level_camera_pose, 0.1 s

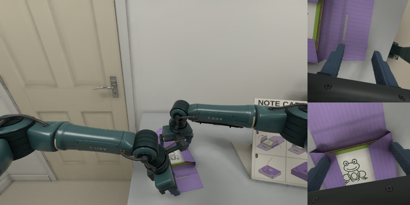R 94 423 407, 0 98 17, 99 -3 17, 108. L 66 421 248, 41 91 10, 13 5 -99, 48. Base. Camera 459, 0 45 90, 100 0 0
R524606352500598517599497517108 L517605312541591510513505401048 B500500500

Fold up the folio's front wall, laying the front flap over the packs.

R524607352500599517599497517108 L517606312541591510513505401048
